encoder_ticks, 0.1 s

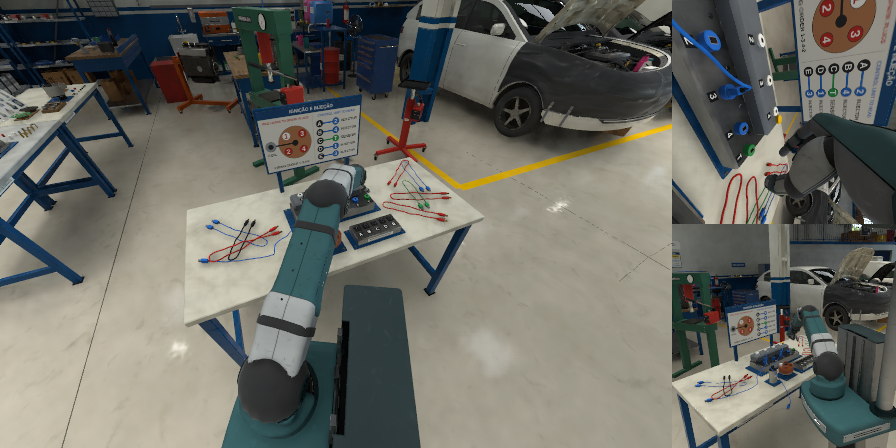R joints 100 59 59 9 -54, -105 -789 990, -56 -32 -77, 50 -87 0, 19, tips 15 23 124, 15 72 126, 6 43 74. Torso joints 673. Base. Head -85 45. Camera -54 91 1628, 6 -71 -71, -100 -9 0
3191,2724,2722,2150,1431,19,15,23,124,15,72,126,6,43,74,673,0,0,2048,1081,2558

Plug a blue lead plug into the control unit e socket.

3192,2725,2720,2152,1431,19,15,24,124,16,72,126,6,44,74,673,52,0,2048,1080,2558
